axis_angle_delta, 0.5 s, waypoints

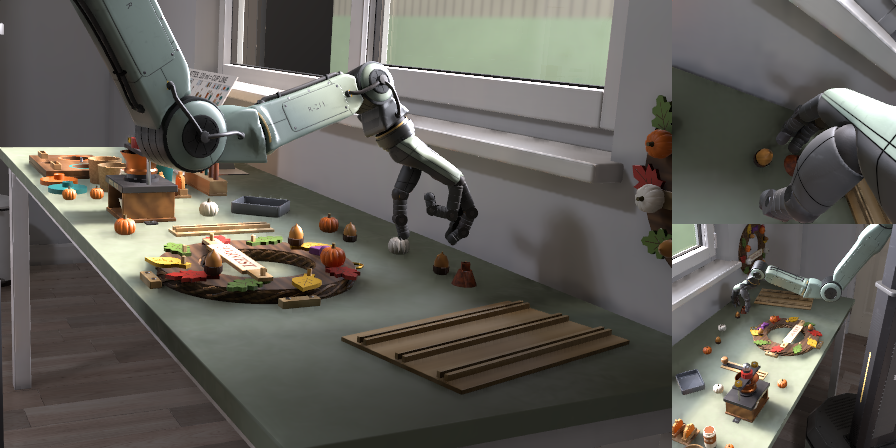R 467 515 74, -1 -1 -100, 94 35 -1, 61, tips 19 16 148, 31 96 150, 8 96 150, -13 48 79. Base. Camera 743 -936 380, -28 94 -20, 95 30 5

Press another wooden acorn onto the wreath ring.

position: 1.0 0.5 -0.6; rotation: 0.39 -0.78 -0.49 0.7; gripper: 6.0; thumb: 0.0 0.1 0.0; index: 0.0 -0.1 0.0; middle: 0.0 -0.1 0.0; ring: 0.0 0.0 0.0
base: 0.0 0.0 0.0
